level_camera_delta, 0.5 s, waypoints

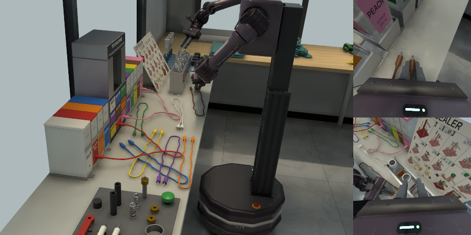R 74 606 2255, -50 74 -45, -67 0 75, 24. L 170 831 2147, -15 82 56, 97 0 25, 14. Base. Camera 1620, 2 44 90, 100 -5 0

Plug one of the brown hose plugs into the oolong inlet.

R500500500500500500500 L483410456500497500487
